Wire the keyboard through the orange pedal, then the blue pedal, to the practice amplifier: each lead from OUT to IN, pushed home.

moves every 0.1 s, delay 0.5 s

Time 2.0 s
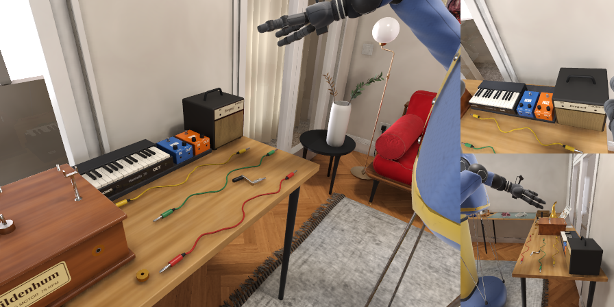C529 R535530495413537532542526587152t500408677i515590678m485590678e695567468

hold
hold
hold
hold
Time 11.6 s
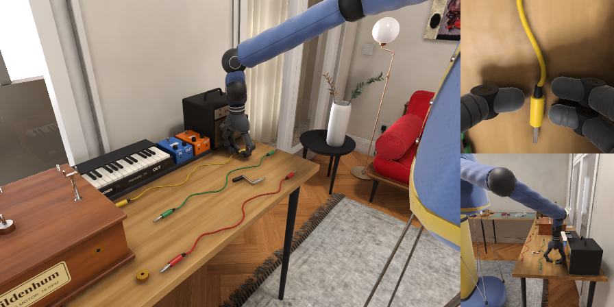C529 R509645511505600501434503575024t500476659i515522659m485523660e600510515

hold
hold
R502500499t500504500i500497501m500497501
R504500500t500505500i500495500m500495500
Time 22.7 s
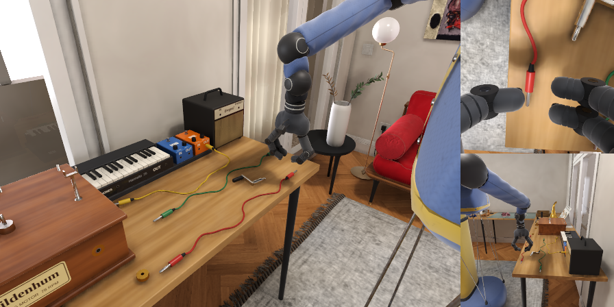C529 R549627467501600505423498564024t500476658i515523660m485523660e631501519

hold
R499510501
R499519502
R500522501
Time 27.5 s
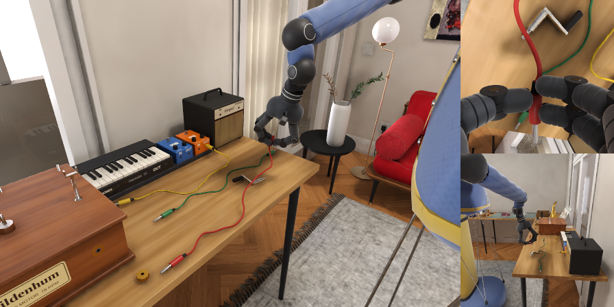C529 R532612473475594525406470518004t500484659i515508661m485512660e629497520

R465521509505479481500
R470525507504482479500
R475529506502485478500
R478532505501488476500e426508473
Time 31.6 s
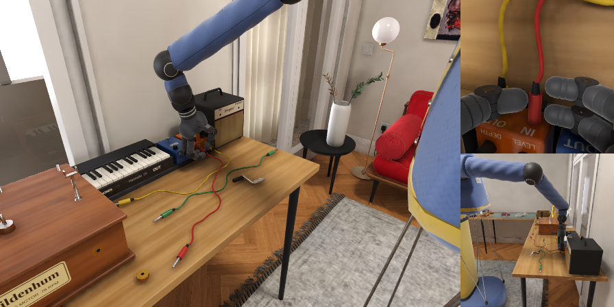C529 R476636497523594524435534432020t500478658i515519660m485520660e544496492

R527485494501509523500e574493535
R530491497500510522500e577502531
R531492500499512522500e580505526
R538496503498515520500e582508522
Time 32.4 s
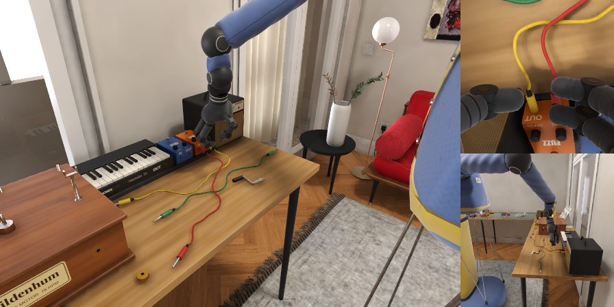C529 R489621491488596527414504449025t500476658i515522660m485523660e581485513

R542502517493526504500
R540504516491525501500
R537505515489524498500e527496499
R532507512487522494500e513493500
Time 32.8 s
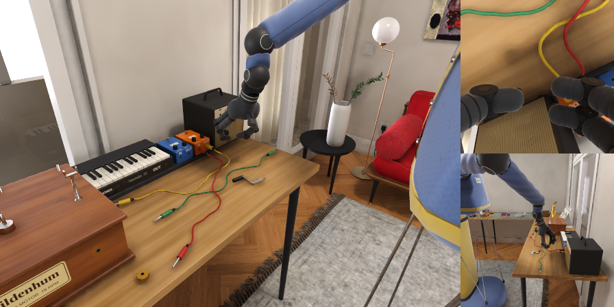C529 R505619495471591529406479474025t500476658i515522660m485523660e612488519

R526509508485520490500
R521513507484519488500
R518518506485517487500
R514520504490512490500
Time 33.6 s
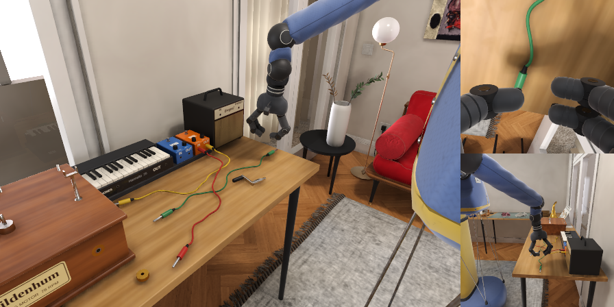C529 R535623507493599513412488546025t500476658i515522660m485523660e634489520

R499499499500500499500
hold
hold
R499510500501507500500
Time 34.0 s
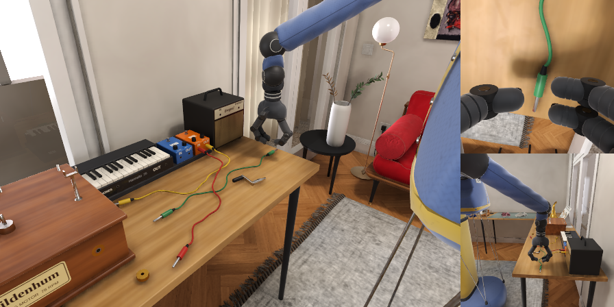C529 R540631508504600502418502557025t500476658i515522660m485523660e629493520

R498520501501512500500e491509499
R498523501500510500500e491510499
R498521501500505500500e494510499
R500518499e497510499
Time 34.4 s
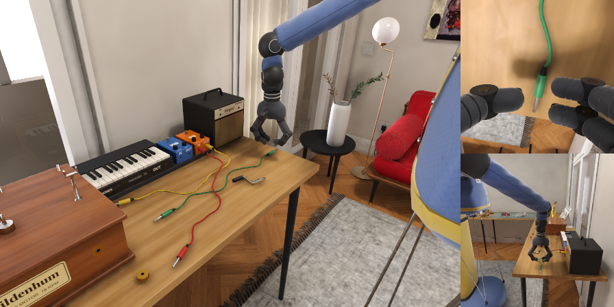C529 R540631508505600502418503557025t500476658i515522660m485523660e628493520

R500513499501501501500e497506499
R501510498
R501509498
hold
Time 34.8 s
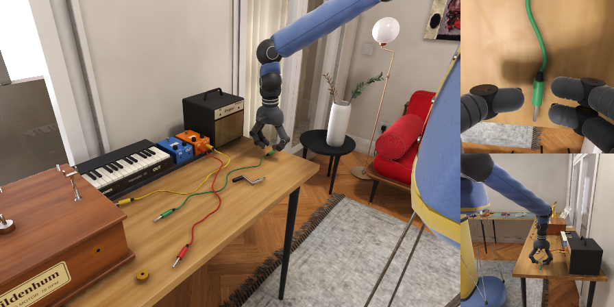C529 R539638509505600502425503566025t500476658i515522660m485523660e625496520

R500502499
hold
Ri500501502
Rt500504500i500498501m500496500
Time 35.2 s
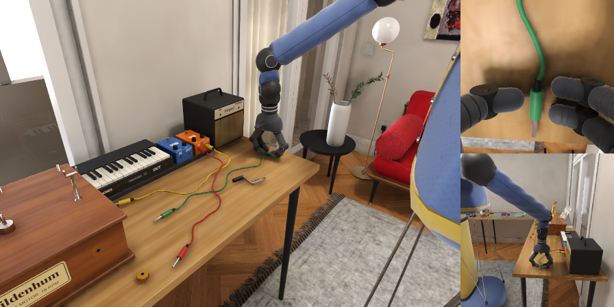C529 R539644509505600502427503568025t500476658i515522660m485523660e624499519

R501500499t500505500i500497501m500495500
Ri500496501m500495500
Rt500504500i500496501m500495500
Rt500503500i500496501m500495500
Rt500503500i500496501m500495500
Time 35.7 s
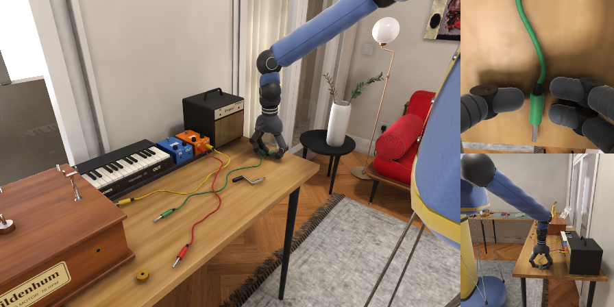C529 R539645509505600502427502568024t500476658i515521659m485522660e624500519

Rt500504500i500496501m500495500
Rt500499500i500496501m500501500
Ri500495500
Ri500495500
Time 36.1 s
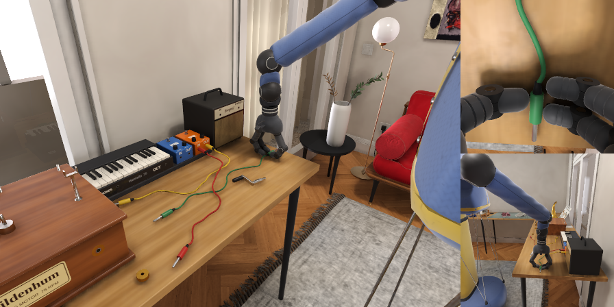C529 R539645509505600502427502568012t500482659i515517659m485516660e624500519

Ri500495500
R500500499i500495501
hold
Rt500504498i500498499m500497499
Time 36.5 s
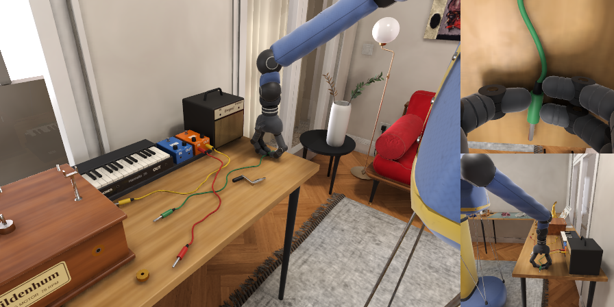C529 R539645509505600502427502568010t500481659i515513660m485515660e624500519

Rt500512494i500493495m500491496
Rt500518490i500488492m500486493
R500499498t500519489i500486492m500485492
R500493498500498500500i500486492m500485492
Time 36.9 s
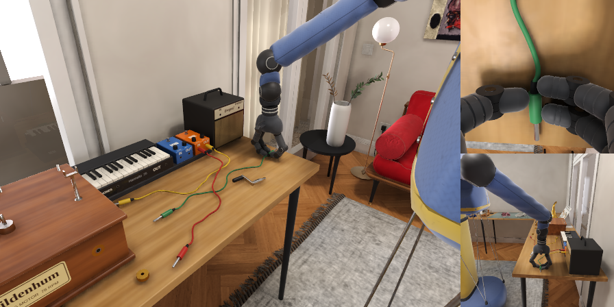C529 R539645509505600502427502568009t500481659i515509660m485515660e624500519

R500486499500497500500t500518489
R499477499501496501500i500485491
R499469498503495502500m500485492e513483502
R497459498506491505500e520477502
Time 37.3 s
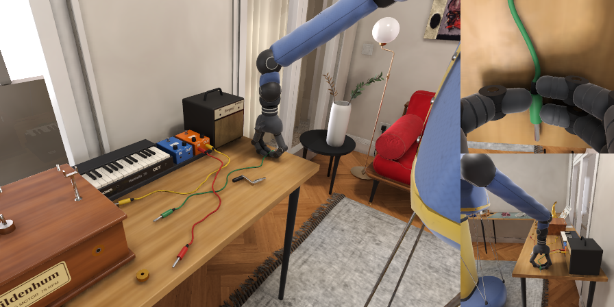C529 R539645509505600502427502568005t500484658i515508660m485514660e624500519

R495450497509488507500e526476501
R493445496513485509500e531476500
R491445496516483510500e532479499
R488453496515480507500e522484499
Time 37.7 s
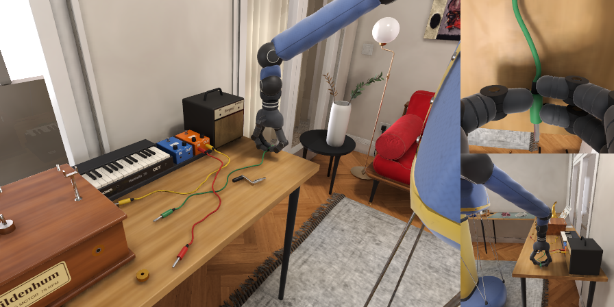C529 R538638509504600503423501564004t500484658i515508660m485514660e626497520

R485462497514478504500e514489500
R481474497513476501500e503491501
R479483497511475498500e496494500
R478490497509474495500e489494501
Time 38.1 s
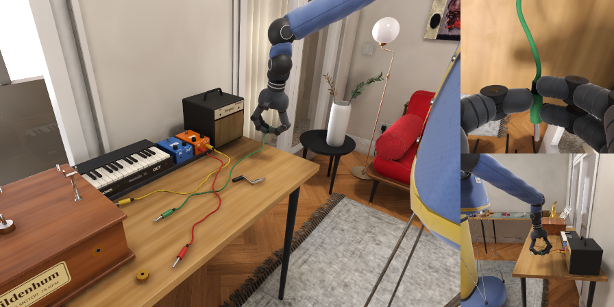C529 R536616508490598518414482548004t500484658i515508660m485514660e636487520

R479496497508474494500e487495502
R480500497506475492500e483496502
R480502497504475491500e481496502
R480503497500475489500e477493501
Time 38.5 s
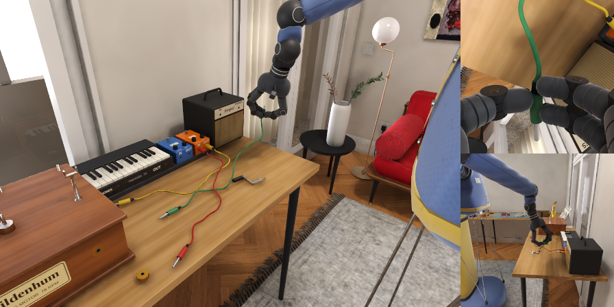C529 R529602507477592531405472512004t500484658i515508660m485514660e642482520

R482507498497476487500e474494500
R483506500494478487500
R485510500491480486500
R484513504489481486500
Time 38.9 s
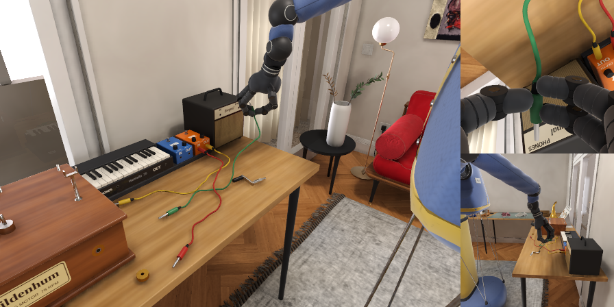C529 R520600507474592531405483473004t500484658i515508660m485514660e635480520

R481513508489484487500t500516490i500486492m500486492
R481510511493489491500t500514491i500488493m500488493
R484507510496495496500t500512493i500489494m500489494
R492503506t500510495i500491496m500491496
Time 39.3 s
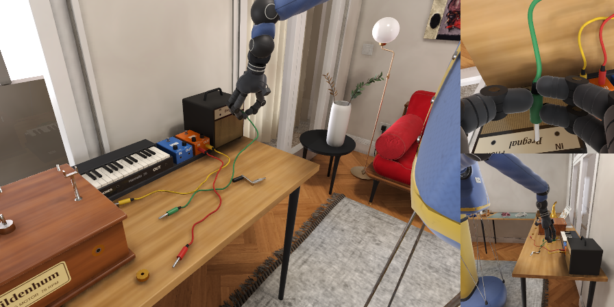C529 R512603506483597518418497443004t500484658i515508660m485514660e623477520

R499501501500500500500t500508496i500493497m500493497
Rt500505498i500495498m500495498e497496499
Rt500504498i500496498m500496498
hold
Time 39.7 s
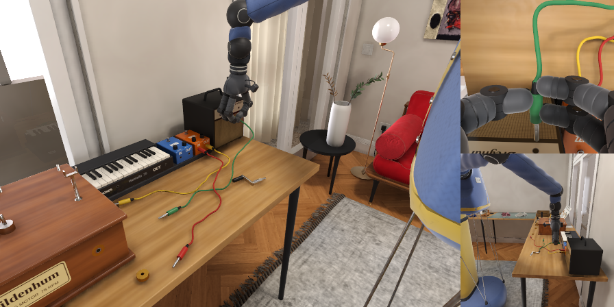C529 R504609511497600503432500427004t500484658i515508660m485514660e605478519

hold
hold
R498500500500502500500
R496499501500504500500
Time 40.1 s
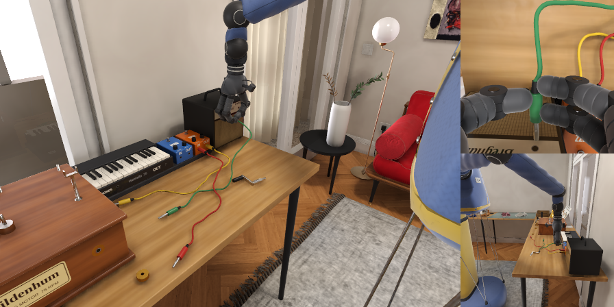C529 R504609511497600502432500427006t500484659i515509661m485514661e603478518

R495499501500504499500
R495500502500503499500
R495500502
R496500502
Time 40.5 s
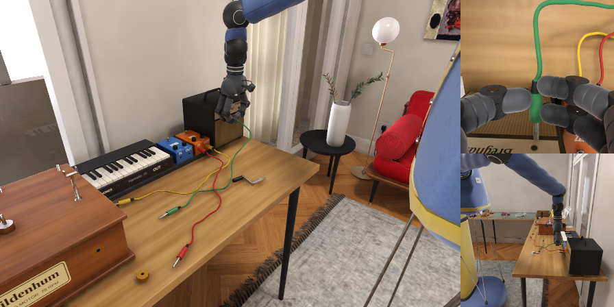C529 R503609511497600502431500427006t500483659i515509661m485514661e603477518

R497499502
R497499502
R496500502
R496500502
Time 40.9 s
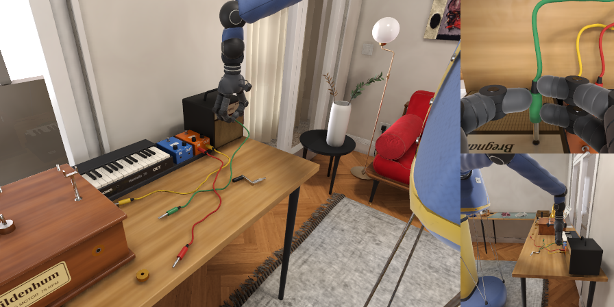C529 R501609513499600502428501431006t500483659i515509661m485514661e601478518

R497500502
R498500501
R498500501
hold
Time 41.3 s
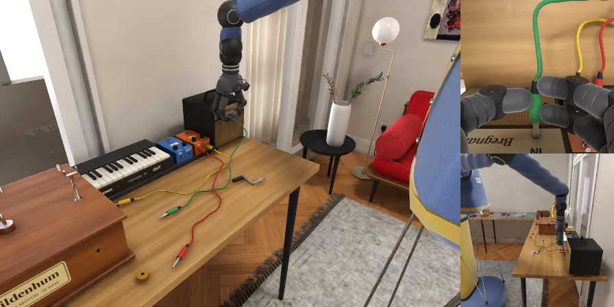C529 R500609514499600502428500431006t500483659i515509661m485514661e599478518

hold
hold
R496500502500499500500
R492500506500496500500
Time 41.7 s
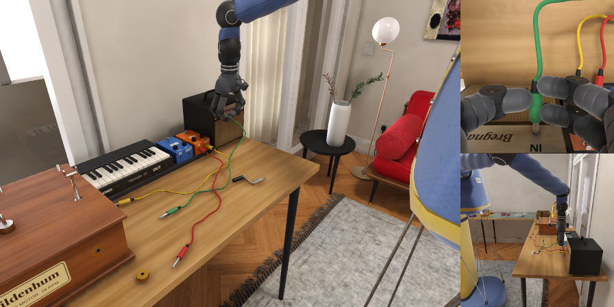C529 R499609515499600502428500431006t500483659i515509661m485514661e598478517

R489500509
R488500510
R487499511
Rt500506497i500495497m500496498
R497501502
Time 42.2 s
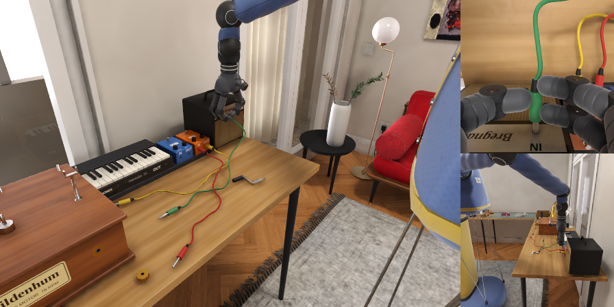C529 R498609515498600502428500431005t500484659i515509661m485514660e598478517

R501500499
R502500498t500507497i500493497m500495498
R502500498500500500500
R501500498t500508496i500493496m500494497
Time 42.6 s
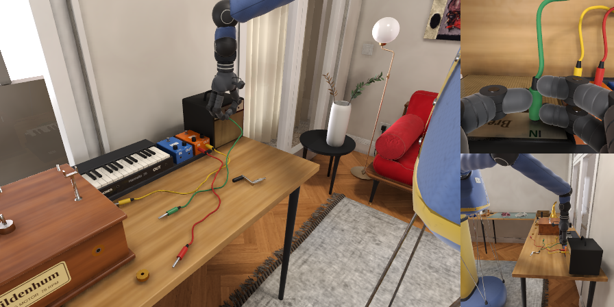C529 R495609518499600502430500428005t500484659i515509661m485513660e594479516

hold
Rt500509495i500492496m500493497
Rt500506496i500495496m500496497
R500500499t500500498i500504498m500502499
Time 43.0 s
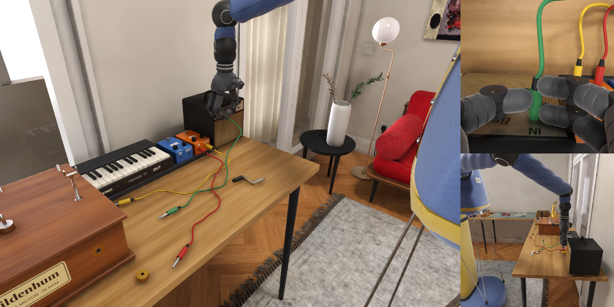C529 R495609518498600502430500428005t500484659i515509661m485513660e595479517

Rt500493501i500512499m500508500
Rt500491501i500513500m500509500
Rt500492501m500510501
Rt500497500m500507501
R502492494501498501500m500503500
R505480488502494502500
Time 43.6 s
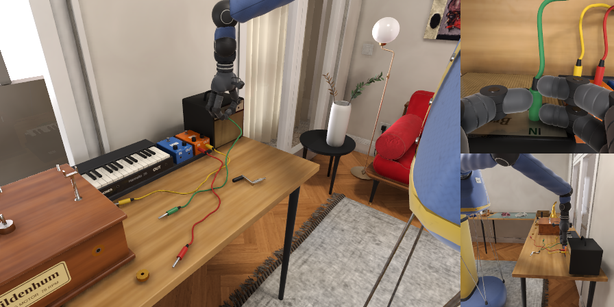C529 R495609518498600502431500428006t500484658i515511659m485514659e595479517

R506475476506490505500m500499500
R505478464511486509500m500498500
R502488455513483511500e521491503
R498497451514482512500
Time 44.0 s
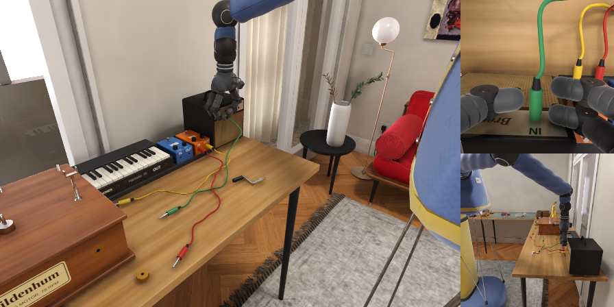C529 R495609518498600502431500428025t500475659i515522660m485523660e595479517

R490505448513480510500
R484511444512478506500e481508497
R478513441510477503500e466507494
R475514442508477501500e460508492
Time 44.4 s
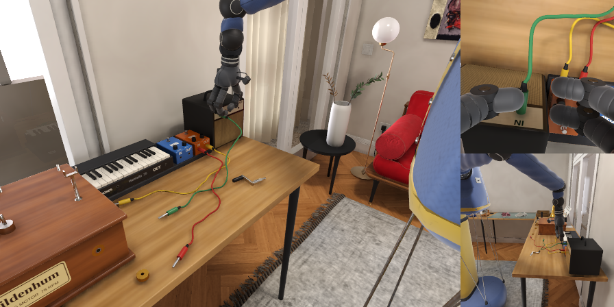C529 R497600510490599510441502419025t500476659i515523660m485524660e604474518

R474515444506478500500e458508490
R473516445505478499500e455508488
R472515446504478497500e456509484
R471516446503477495500e452508482
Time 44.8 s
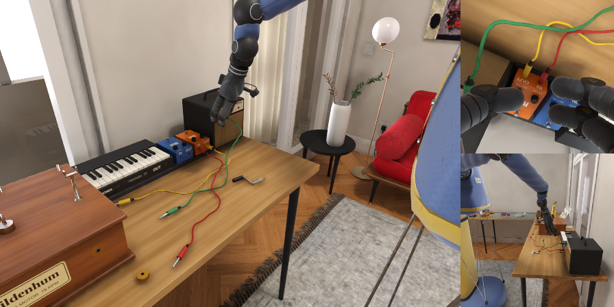C529 R493601488472593523466513407025t500476659i515523660m485522660e601475518

R471519446502476493500e450506478
R472520447502475491500e447504474
R476520451500477487500e450504471
R479521457497478484500e452504471
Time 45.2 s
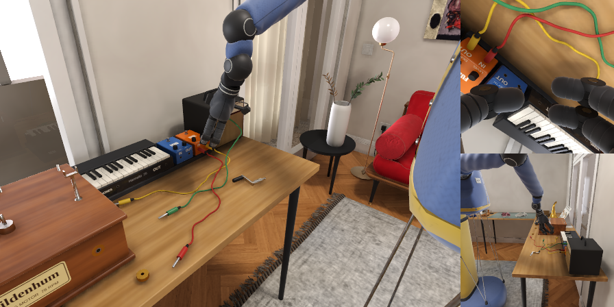C529 R482607465464591522498523403025t500476659i515523660m485522660e582478513

R483522464495480483500
R487527470495483484500
R490523479496488488500
R495523488497493493500
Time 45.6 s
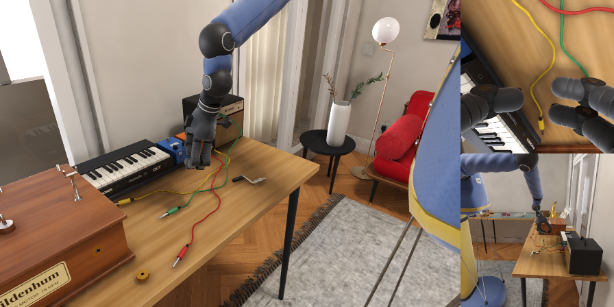C529 R469615442468594514534525409024t500476659i515523660m485522660e558481502

R499516494
R500507497500499500500
hold
hold
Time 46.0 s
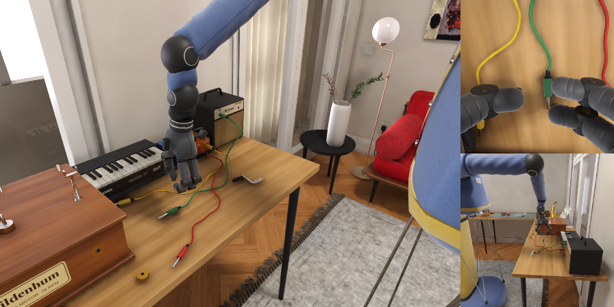C529 R462625426488599502563509423024t500476659i515523660m485522660e539485489

R499510498500499500500
R497520498
R498524498
R499521499500500500500e497510496
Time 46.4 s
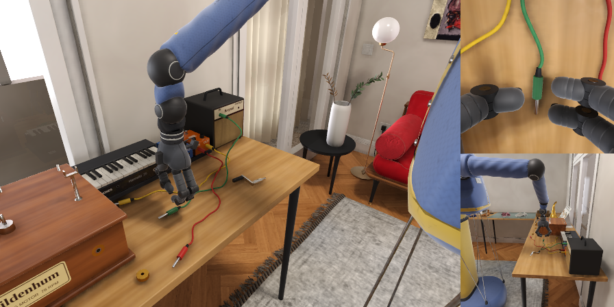C529 R461632423495600499569503427024t500476659i515523660m485522660e534489485

R501517499
R501514498
R501511498
R500508499
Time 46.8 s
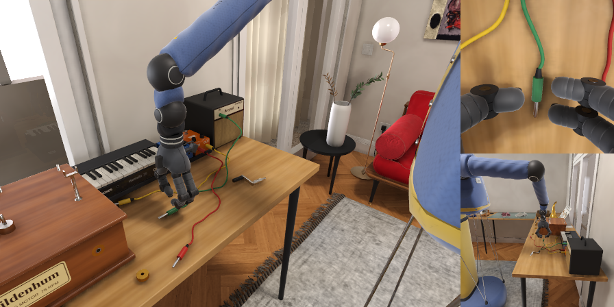C529 R460635422495600499570503428024t500476659i515523660m485522660e533492484

R500505499
hold
hold
R501501499t500505500i500496501m500495501
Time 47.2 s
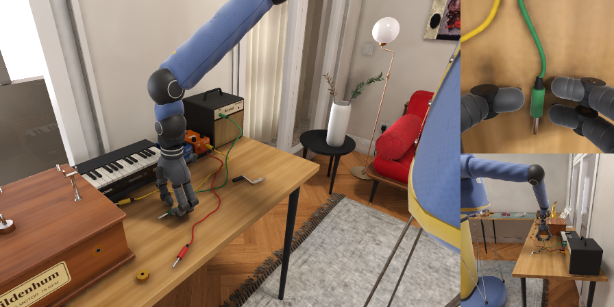C529 R460643423495600499570502428024t500476659i515523660m485522660e532497482

Rm500495501
Ri500496501m500495500
R501501499t500504500i500496501m500494500
Ri500495500m500494499
Rt500503499m500494499
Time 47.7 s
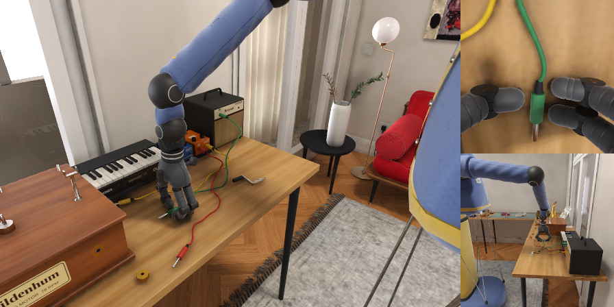C529 R460645423495600499570502428024t500476659i515522659m485522660e532499482

Rt500499499i500495500m500499499
Ri500496501
Ri500496501m500501500
Ri500495500
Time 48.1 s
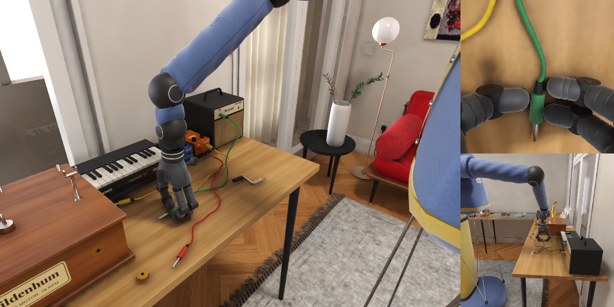C529 R460645423495600499570502428014t500481659i515518660m485517660e532498482

Ri500495500
Rt500501500i500500501
Rt500508496i500496497m500494497
Rt500515492i500491494m500489494
